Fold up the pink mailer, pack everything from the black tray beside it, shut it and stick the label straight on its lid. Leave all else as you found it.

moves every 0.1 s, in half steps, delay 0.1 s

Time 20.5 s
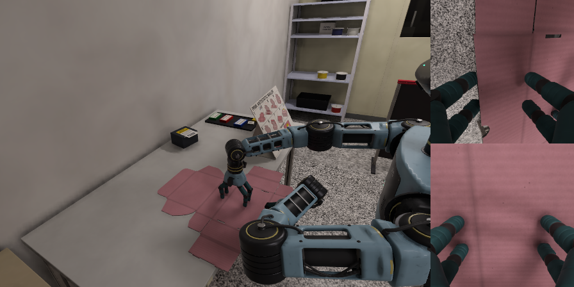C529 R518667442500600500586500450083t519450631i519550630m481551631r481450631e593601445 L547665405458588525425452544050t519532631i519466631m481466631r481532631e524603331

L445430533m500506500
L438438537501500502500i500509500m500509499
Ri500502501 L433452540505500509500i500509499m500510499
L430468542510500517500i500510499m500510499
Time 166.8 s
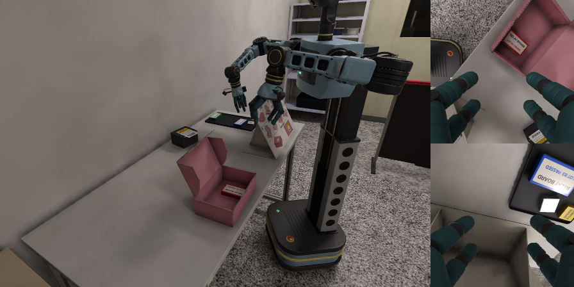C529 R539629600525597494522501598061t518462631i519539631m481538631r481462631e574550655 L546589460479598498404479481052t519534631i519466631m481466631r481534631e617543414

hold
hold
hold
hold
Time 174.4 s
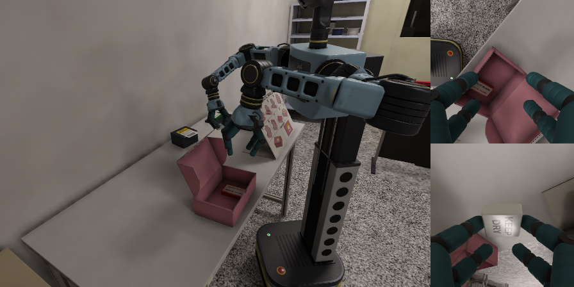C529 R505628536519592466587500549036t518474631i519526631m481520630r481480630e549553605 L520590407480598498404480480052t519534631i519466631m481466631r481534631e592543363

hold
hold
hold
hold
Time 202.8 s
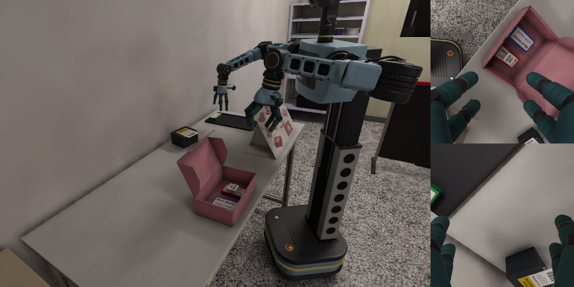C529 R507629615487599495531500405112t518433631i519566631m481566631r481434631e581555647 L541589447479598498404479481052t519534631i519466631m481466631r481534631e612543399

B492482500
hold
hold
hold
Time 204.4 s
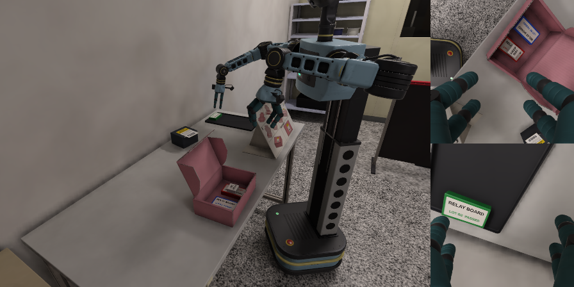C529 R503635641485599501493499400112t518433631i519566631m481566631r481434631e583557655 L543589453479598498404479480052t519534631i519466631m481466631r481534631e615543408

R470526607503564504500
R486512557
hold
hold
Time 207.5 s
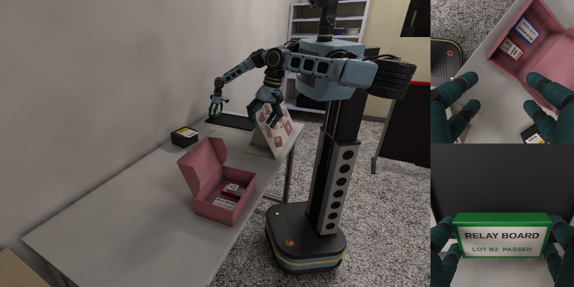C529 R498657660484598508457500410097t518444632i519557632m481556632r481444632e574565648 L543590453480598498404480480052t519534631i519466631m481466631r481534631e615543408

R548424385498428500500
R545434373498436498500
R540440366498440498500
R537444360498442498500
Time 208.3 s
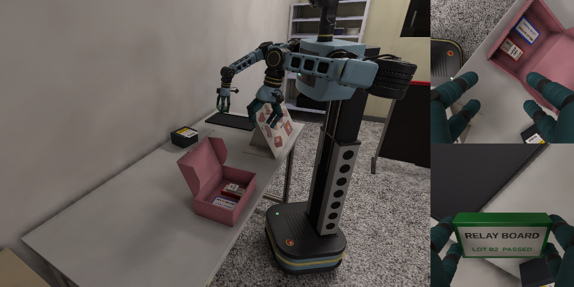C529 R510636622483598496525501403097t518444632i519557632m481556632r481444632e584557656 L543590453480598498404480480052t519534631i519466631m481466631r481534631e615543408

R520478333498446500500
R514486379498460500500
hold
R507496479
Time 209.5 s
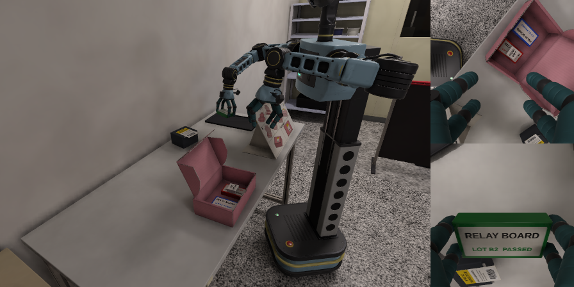C529 R513630586486598489559499419097t518444632i519557632m481556632r481444632e571557645 L542589450479598497404479481052t519534631i519466631m481466631r481534631e614543404

B523551501
B526557501
B527560501
B528561501
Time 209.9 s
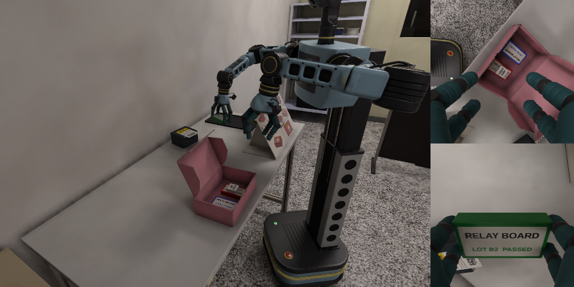C529 R505630564486598490559500419097t518444632i519557632m481556632r481444632e564557624 L535590427480598498404480480052t519534631i519466631m481466631r481534631e607543383

B527560501
B526557501
B523552501
B520545501
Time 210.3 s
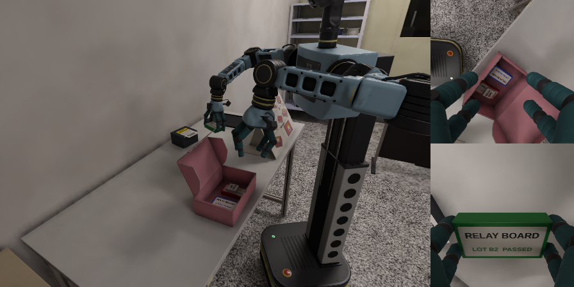C529 R496630537486599490559500419097t518444632i519557632m481556632r481444632e555557598 L526590401480598498404480480052t519534631i519466631m481466631r481534631e598543357

B516535501
B512524500
B506513500
hold
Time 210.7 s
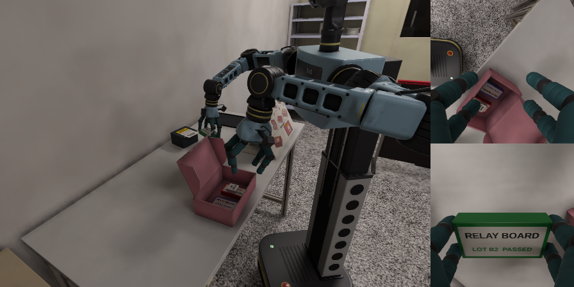C529 R491630520486599490559500420097t518444632i519557632m481556632r481444632e549557582 L521590384480598498404480479052t519534631i519466631m481466631r481534631e593543341

hold
hold
hold
hold
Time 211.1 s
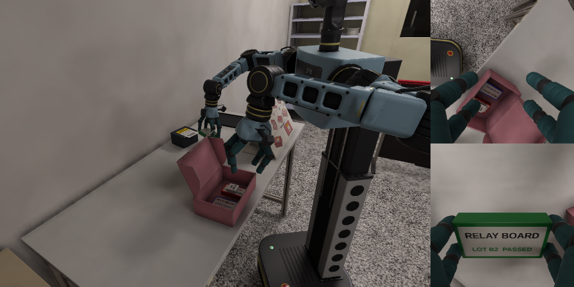C529 R491630521486598489559500420097t518444632i519557632m481556632r481444632e549557581 L521589385479598498404479480052t519534631i519466631m481466631r481534631e593543340

R536504463500488500500
R573510429500476500500
R605514404500466500500
R612516397500464500500
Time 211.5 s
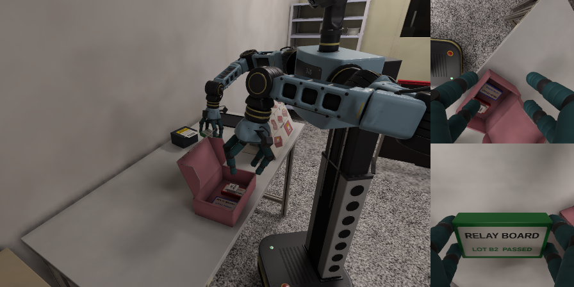C529 R495631516487598489564500423097t518444632i519557632m481556632r481444632e548558580 L520590384480598498404480480052t519534631i519466631m481466631r481534631e593543340

R618518396500464500500
R620520394500468498500e456524457
R622520394498470498500e449526446
R616518395498472498500e443530431
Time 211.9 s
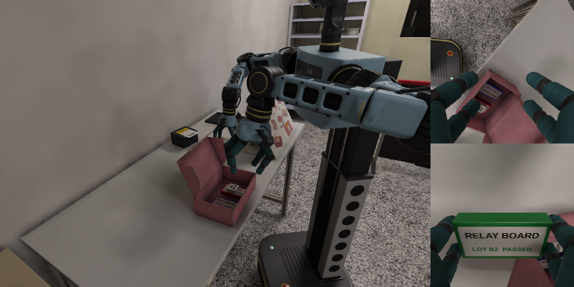C529 R511634500488599487577501436097t518444632i519557632m481556632r481444632e543561576 L521590384479598498404479480052t519534631i519466631m481466631r481534631e593543340

R596518392498476500500e437534414
R567518386498480500500
R528518371498484500500
R494516358498486500500
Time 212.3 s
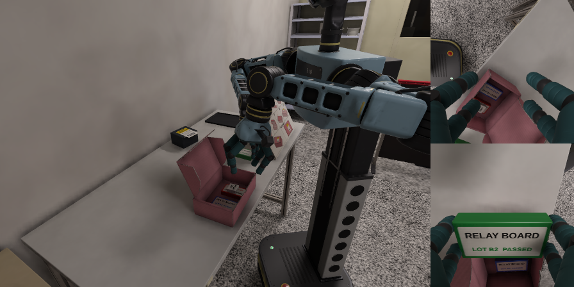C529 R531638480491599486586501449097t518444632i519557632m481556632r481444632e533567562 L521590384480598498404479480052t519534631i519466631m481466631r481534631e593543340

R458512357
R432510367
R410506378e478504382
R399506387
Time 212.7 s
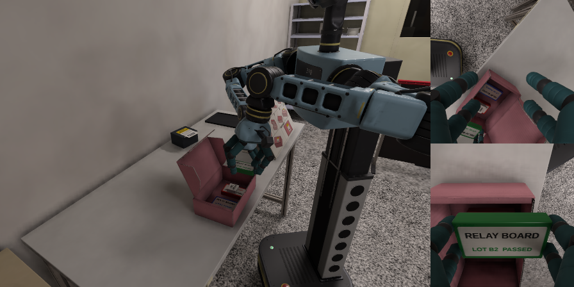C529 R526641456493599485589500455097t518444632i519557632m481556632r481444632e524572539 L520590384480598498404480480052t519534631i519466631m481466631r481534631e593543340

R392508392498500502500
R397508401
R425506431
hold
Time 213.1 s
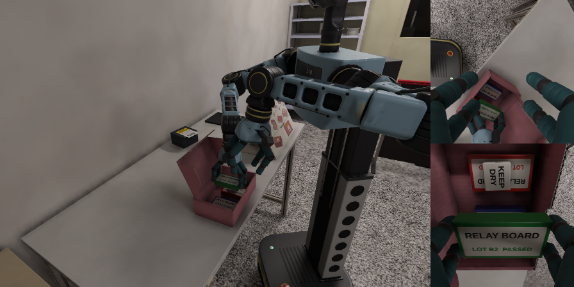C529 R512642439493599486589500455097t518444632i519557632m481556632r481444632e523573519 L521590384480598498404479480052t519534631i519466631m481466631r481534631e593543340

hold
hold
hold
hold
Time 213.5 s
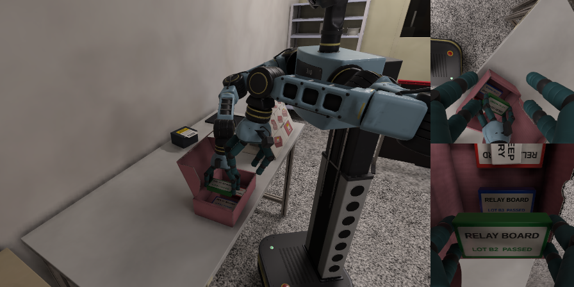C529 R505643432493599485589500455097t518444632i519557632m481556632r481444632e524573514 L521590384479598498404479480052t519534631i519466631m481466631r481534631e593543340

hold
hold
R499498504
hold
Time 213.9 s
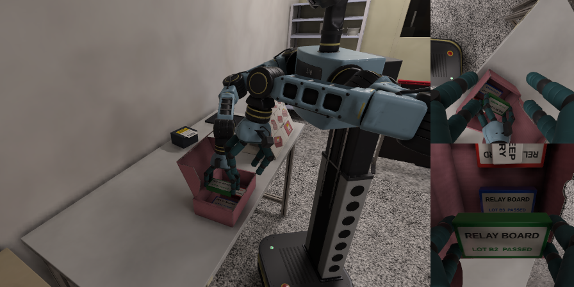C529 R504643432492599485589500455097t518444632i519557632m481556632r481444632e524573514 L521590384480598498404480480052t519534631i519466631m481466631r481534631e593543340

hold
hold
hold
hold
R502544502
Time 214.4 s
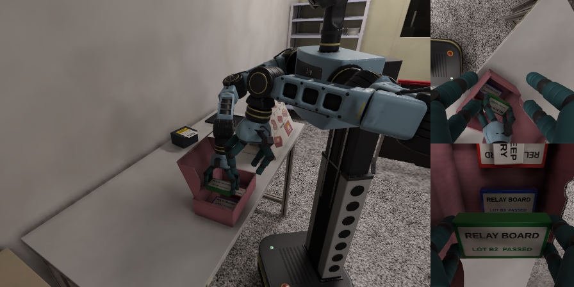C529 R504643432492598485589500455097t518444632i519557632m481556632r481444632e524573515 L521590384480598498404479480052t519534631i519466631m481466631r481534631e593543340

R502584502
R504604503
R504592503t500506501i500491502m500491502r500509502
R503558505t500502501i500497501m500497501r500503501
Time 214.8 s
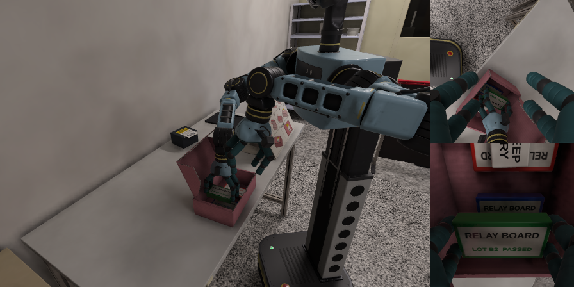C529 R504653432493599485589500455097t518444632i519557632m481556632r481444632e526578512 L521590384479598498404479480052t519534631i519466631m481466631r481534631e593543340

Rt500499500i500501500m500501500r500499500
R502506502t500497500i500503500m500503500r500497500
Rm500502500
hold
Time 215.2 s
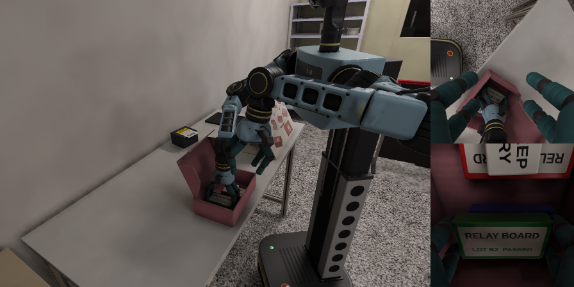C529 R504661433492599485589500455100t518442632i519558632m481558632r481442632e528581511 L521590384479598498404479480052t519534631i519466631m481466631r481534631e593543340

hold
R502500502
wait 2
Rt500497500i500503500m500502500r500498500
hold
Rt500498500
Ri500502500
hold
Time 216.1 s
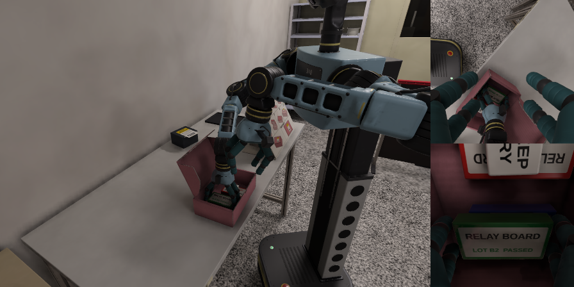C529 R504661433492599485589500455109t518438632i519563632m481561632r481438632e528581511 L521590384480598498404479480052t519534631i519466631m481466631r481534631e593543340

hold
R502446502
R503396505
R520378515t500499500m500501500r500499500
R546400533m500502500
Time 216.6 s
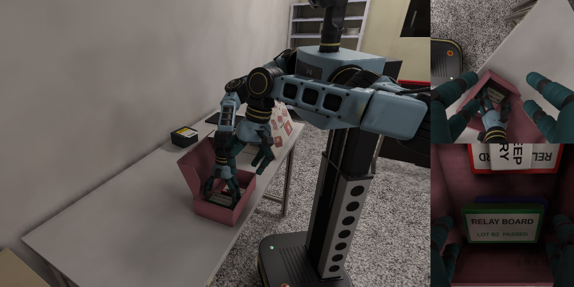C529 R504654433492598484589500455110t518438632i519564632m481561632r481438632e526578513 L521590384480598498404480480052t519534631i519466631m481466631r481534631e593543340

R582438564500502498500t500499499i500500499m500502499r500498499
R610466592503506496500m500502499e492482596
R621484616503514492500t500502501i500496501m500495501r500504501
R616492625504522488500t500503500i500497500m500497500r500503500
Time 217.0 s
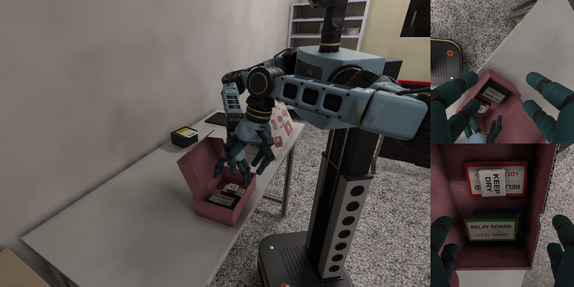C529 R517641443492598485588500453111t518437631i519564632m481563631r481437632e523573525 L521590384480598498404480480052t519534631i519466631m481466631r481534631e593543340

R592494622504530486500t500503501i500496501m500496501r500504501
R566494616506536483500t500502499i500498499m500498499r500502499
R539492613507540481500t500503499i500498499m500498499r500502499
R517488609507544481500t500501500i500498500m500498500r500502500
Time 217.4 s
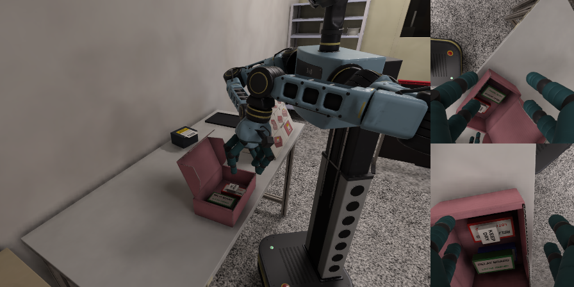C529 R532640463496599487579495438103t518440632i519560632m481559632r481441632e526572544 L521590384479598498404479480052t519534631i519466631m481466631r481534631e593543340

R500488601507546481500t500506501i500491502m500491502r500509502e534478588
R487488591507548481500t500504500i500496500m500496500r500504500
R475488577507548481500i500498499m500498499r500502499
R466488566507548481500t500502499i500500498m500500498r500500498
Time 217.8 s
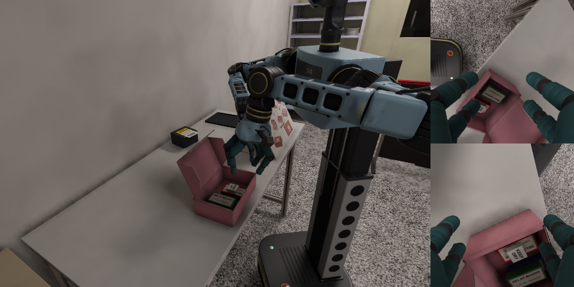C529 R532638480504599490559490420092t518445632i519554632m481553632r481447632e532570559 L521590384479598498404479480052t519534631i519466631m481466631r481534631e593543340

R460488557507546481500t500503499i500498499m500498499r500502499
R454490552505546480500t500504500i500496500m500496500r500504500
R449490549505546480500t500505500i500495500m500495500r500505500
R446490551506546483500t500505500i500495500m500495500r500505500
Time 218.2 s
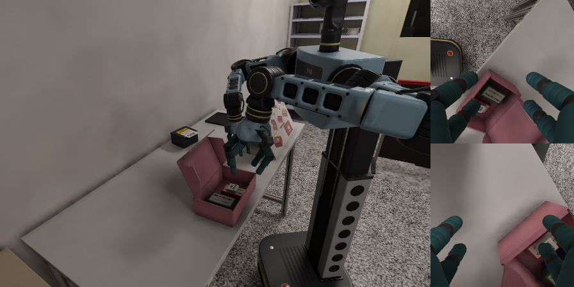C529 R525636489513599491533487407087t518449631i519552631m481551631r481448631e536567567 L521590384479598498404479480052t519534631i519466631m481466631r481534631e593543340

R444490555506546483500t500505500i500496500m500495500r500504500
R443490559506546483500t500505500i500495500m500495500r500505500
R444488567505548482500t500505500i500495500m500495500r500505500
R449488576505546482500t500505500i500495500m500495500r500505500
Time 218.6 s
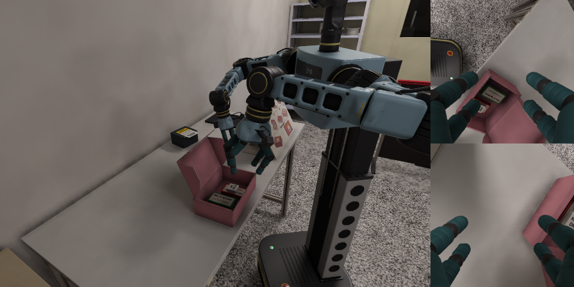C529 R515634498521597490505488401075t518455631i519547631m481546631r481454631e538566570 L521590384479598498404479480052t519534631i519466631m481466631r481534631e593543340

R451488590506546483500t500505500i500495500m500495500r500505500
R457488607506546483500t500505500i500495500m500495500r500505500
R460486624506546483500t500504500i500495500m500495500r500505500
R464484638506546483500t500505500i500495500m500495500r500505500
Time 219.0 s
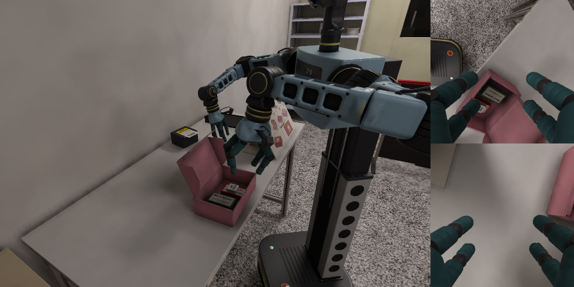C529 R508632511527595486481492402065t518461631i519542631m481541631r481458631e543564575 L521590384479598498404479480052t519534631i519466631m481466631r481534631e593543340

R467484651506546483500t500504500i500495500m500495500r500505500
R468486651506544485500i500495500m500496500r500505500
R478490610504532488500t500503500i500496500m500496500r500504500
R492494559t500507499i500490499m500490499r500509499
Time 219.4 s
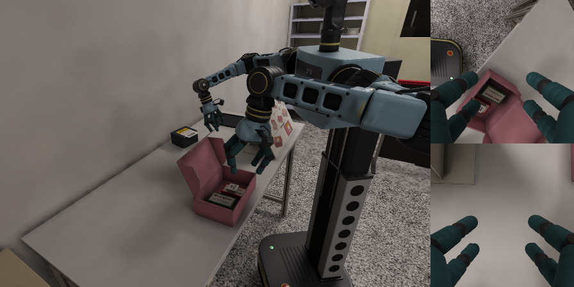C529 R501630538533592480452498412054t518465631i519536631m481535631r481465631e549562581 L521590384479598498404479480052t519534631i519466631m481466631r481534631e593543340

R499498518t501500500i500499500m500499500r500501500
Rt500498500
hold
hold
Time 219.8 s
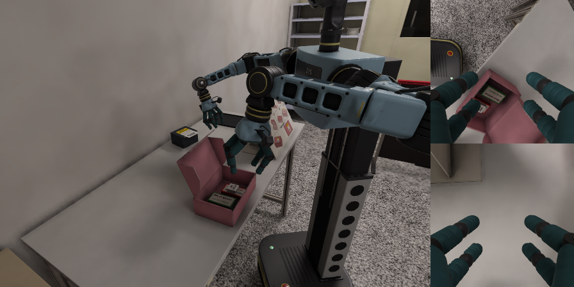C529 R500629543534592479448500415049t519467631i519532631m481532631r481468631e551561582 L520590384480598498404479480052t519534631i519466631m481466631r481534631e593543340

hold
hold
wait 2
R504498499 B499498500
B496491500
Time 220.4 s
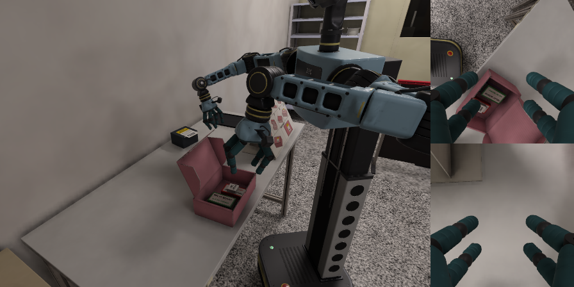C529 R500629543534592479448500415052t518466631i519534631m481533631r481466631e551561582 L521590384480598498404479480052t519534631i519466631m481466631r481534631e593543340

B491480500
R503500507500500500500 B486469499
B482459499
B478451499
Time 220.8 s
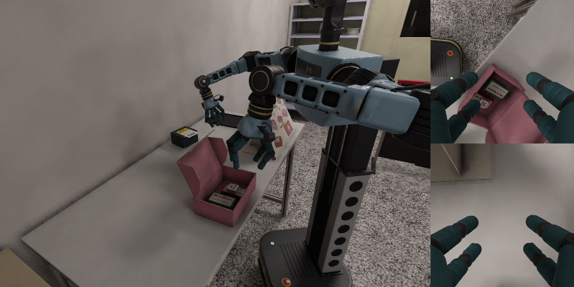C529 R503629551534592480448500415052t518466631i519534631m481534631r481466631e554561590 L524590393480598498404480480052t519534631i519466631m481466631r481534631e595543347

B475445499
B473441499
B472438499
B472437499
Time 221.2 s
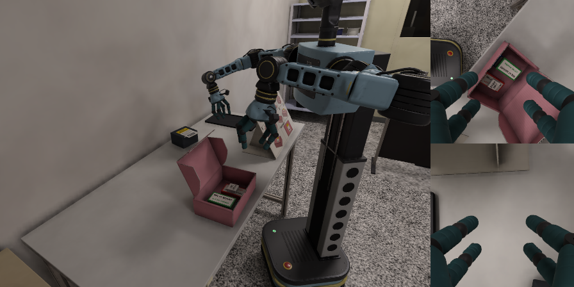C529 R512629577534592480448500415052t518466631i519534631m481534631r481466631e562561613 L532590418480598498404480480052t519534631i519466631m481466631r481534631e603543370

B472438498
R502500500 B474441498
B476446499
B479453499
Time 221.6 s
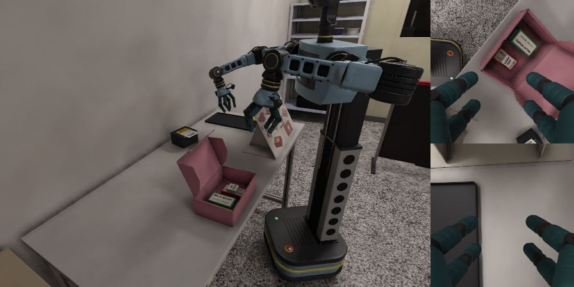C529 R521629604533592479447500415052t518466631i519534631m481534631r481466631e571561639 L540589446479598498404479481052t519534631i519466631m481466631r481534631e611543397

B482462499
B487472499
B492482500
B497492500
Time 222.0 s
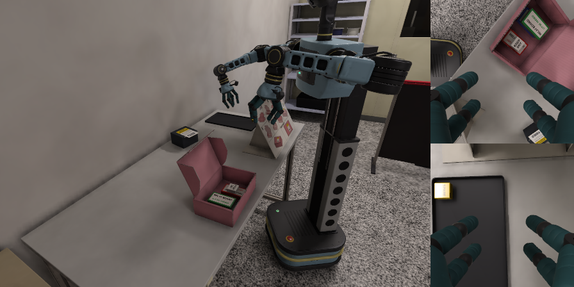C529 R526629619533592479447500415052t518466631i519534631m481534631r481466631e577561657 L545589461479598498404479481052t519534631i519466631m481466631r481534631e617543414

hold
hold
hold
hold
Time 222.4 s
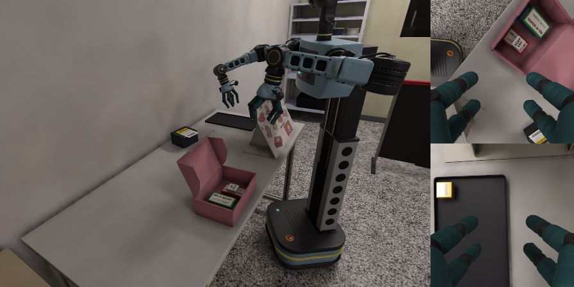C529 R526629620534592480447500415052t518466631i519534631m481534631r481466631e578561659 L545590461480598498404480481052t519534631i519466631m481466631r481534631e617543416

hold
hold
hold
hold
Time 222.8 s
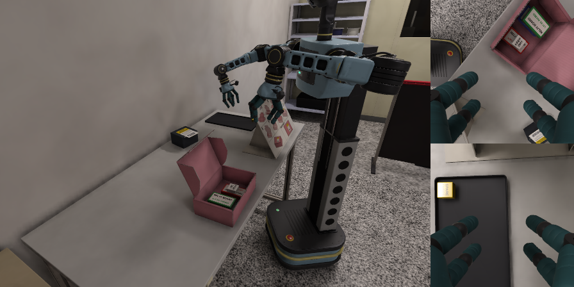C529 R527629620533592479447500415052t518466631i519534631m481534631r481466631e578561659 L546589462479598498404479481052t519534631i519466631m481466631r481534631e617543416

hold
hold
hold
R542508516
R583518531
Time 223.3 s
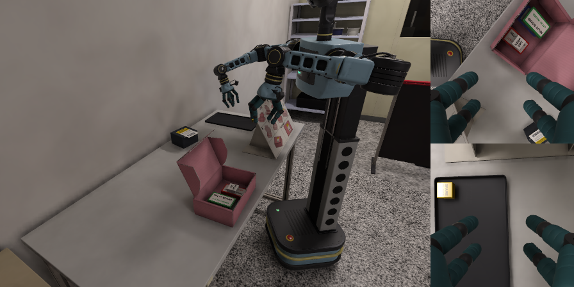C529 R527629620534592479447500415052t518466631i519534631m481534631r481466631e578561659 L546590462479598498404479481052t519534631i519466631m481466631r481534631e617543416

R617526544
R627526547
R629528547
R629528545
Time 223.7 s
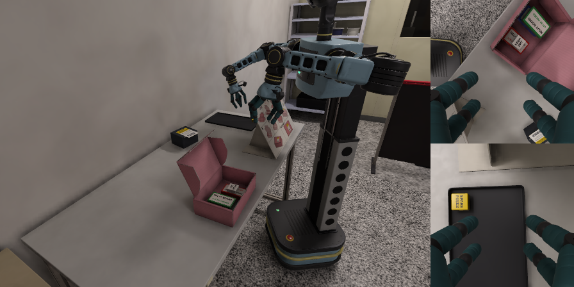C529 R542633626533592480447500415052t518466631i519534631m481534631r481466631e591558666 L546590462480598498404480481052t519534631i519466631m481466631r481534631e618543416

R627528545
R622526542
R587518531
hold
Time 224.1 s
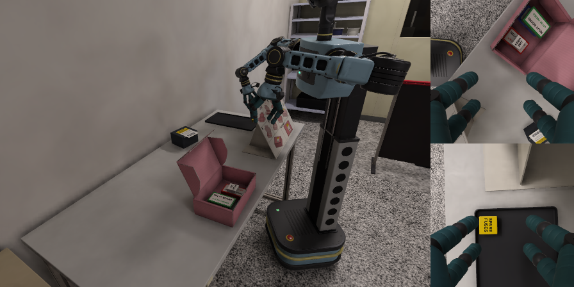C529 R563638634533592479447500415052t518466631i519534631m481534631r481466631e608552670 L546590462480598498404480481052t519534631i519466631m481466631r481534631e617543416

R516502504500500500500
hold
hold
hold
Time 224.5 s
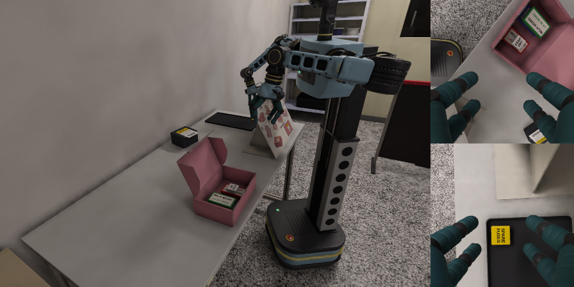C529 R569639636533592479447500415052t518466631i519534631m481534631r481466631e613550670 L546590462479598498404479481052t519534631i519466631m481466631r481534631e617543416

R504532501
R506566501
R506592501500498500500
R504596501
